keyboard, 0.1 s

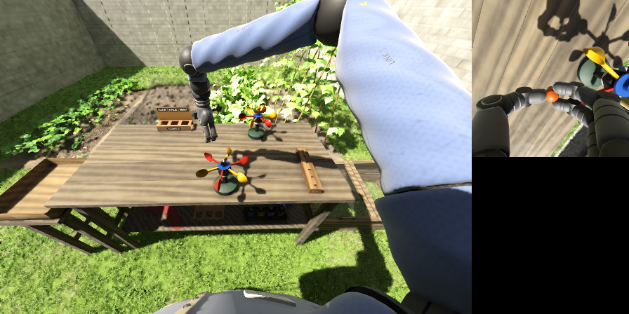R -140 490 643, 1 100 -1, 44 -1 -90, 8, tips 0 -17 158, 15 14 160, -15 14 160. Base. Camera 1508, 0 70 72, 100 0 0

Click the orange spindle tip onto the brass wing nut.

> d11 r6 s22 x8
